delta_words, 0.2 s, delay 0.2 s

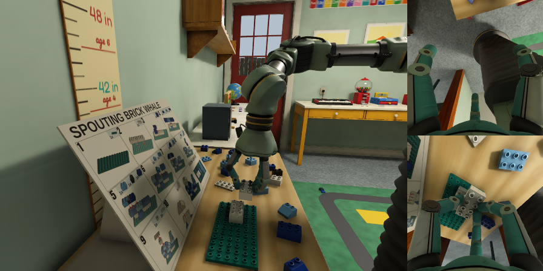R 119 264 480, -5 100 0, 97 5 -22, 22, tips 0 -31 147, 7 10 142, -10 10 142. L 328 9 242, 0 100 0, -11 0 99, 142, tips 0 82 147, 71 -41 147, -71 -41 147. Base. Camera 334, 0 27 96, 100 0 0

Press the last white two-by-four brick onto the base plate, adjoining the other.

R left 38 down 10 near 86 ccw 2 close 15t500530486i505481497m495482496 L near 1 B500500500
